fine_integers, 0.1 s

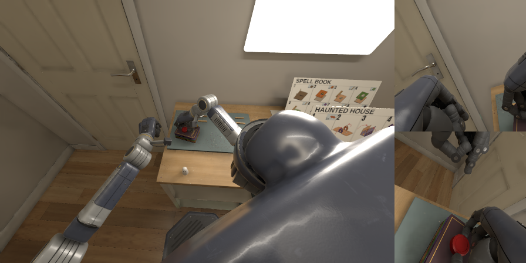R 481 -305 52, -1 0 -100, 87 50 -1, 15, tips 18 26 106, 18 67 108, 6 45 63, -10 42 56, -22 41 51. L 537 -193 122, 37 -49 -79, -75 34 -57, 0, tips 21 -44 80, 18 -46 124, 6 -43 74, -10 -40 66, -22 -39 60. Base. Head -41 52. Camera 90 -51 627, 46 -41 -79, -66 -75 0
48059,-30494,5205,-15645,-27137,133,1511,1803,2561,10640,1768,6684,10757,622,4461,6312,-994,4239,5623,-2157,4138,5123,53681,-19286,12189,-14439,25076,-9926,0,2070,-4384,8029,1766,-4640,12407,620,-4344,7445,-1014,-4006,6622,-2239,-3915,5993,0,0,0,-7202,9021

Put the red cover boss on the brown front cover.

48055,-30504,5161,-15647,-27138,139,29,1792,2832,10479,1826,6201,10644,622,4463,6304,-1044,4194,5662,-2089,4055,5202,53672,-19280,12193,-14437,25076,-9924,20,2074,-4397,8023,1740,-4775,12500,649,-4312,7443,-1016,-4006,6616,-2223,-3904,6054,-5,-3,-2,-7190,9020
